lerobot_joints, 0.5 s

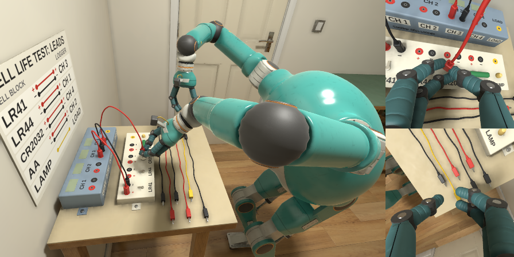R joints 141 88 -95 124 -66 76 -91, 435 -195 123, 3 17 -99, 89 -46 -5, 18, tips 0 -18 145, 12 17 147, -12 17 146. L joints 139 52 -102 118 -125 63 25, 576 9 84, 67 -18 -72, -1 -97 23, 0, tips 0 7 143, 12 -14 147, -12 2 144. Torso joints 323. Base. Camera 553 550 526, -18 -82 -55, -98 16 8
{"right_j1.pos": 141.5, "right_j2.pos": 88.4, "right_j3.pos": -94.8, "right_j4.pos": 123.6, "right_j5.pos": -65.7, "right_j6.pos": 76.5, "right_j7.pos": -90.7, "right_grip.pos": 14, "right_thumb_x.pos": 0.0, "right_thumb_y.pos": -18.0, "right_thumb_z.pos": 145.2, "right_index_x.pos": 11.5, "right_index_y.pos": 17.2, "right_index_z.pos": 146.6, "right_middle_x.pos": -11.5, "right_middle_y.pos": 16.8, "right_middle_z.pos": 146.1, "left_j1.pos": 139.1, "left_j2.pos": 52.5, "left_j3.pos": -102.4, "left_j4.pos": 118.4, "left_j5.pos": -125.4, "left_j6.pos": 63.2, "left_j7.pos": 25.2, "left_grip.pos": 0, "left_thumb_x.pos": 0.0, "left_thumb_y.pos": 6.9, "left_thumb_z.pos": 143.5, "left_index_x.pos": 11.5, "left_index_y.pos": -13.6, "left_index_z.pos": 147.5, "left_middle_x.pos": -11.5, "left_middle_y.pos": 2.0, "left_middle_z.pos": 144.3, "t1.pos": 323.2, "forward.pos": 0.0, "left.pos": 0.0, "turn_left.pos": 0.0}

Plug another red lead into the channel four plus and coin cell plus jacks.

{"right_j1.pos": 142.2, "right_j2.pos": 88.1, "right_j3.pos": -95.3, "right_j4.pos": 124.3, "right_j5.pos": -64.8, "right_j6.pos": 78.9, "right_j7.pos": -92.3, "right_grip.pos": 14, "right_thumb_x.pos": 0.0, "right_thumb_y.pos": -17.8, "right_thumb_z.pos": 145.1, "right_index_x.pos": 11.5, "right_index_y.pos": 16.9, "right_index_z.pos": 146.6, "right_middle_x.pos": -11.5, "right_middle_y.pos": 16.9, "right_middle_z.pos": 146.1, "left_j1.pos": 139.5, "left_j2.pos": 52.2, "left_j3.pos": -102.9, "left_j4.pos": 117.5, "left_j5.pos": -124.7, "left_j6.pos": 62.3, "left_j7.pos": 24.7, "left_grip.pos": 0, "left_thumb_x.pos": 0.0, "left_thumb_y.pos": -5.3, "left_thumb_z.pos": 137.3, "left_index_x.pos": 11.5, "left_index_y.pos": -0.4, "left_index_z.pos": 142.4, "left_middle_x.pos": -11.5, "left_middle_y.pos": 8.7, "left_middle_z.pos": 140.2, "t1.pos": 322.3, "forward.pos": 0.0, "left.pos": -0.1, "turn_left.pos": 0.0}
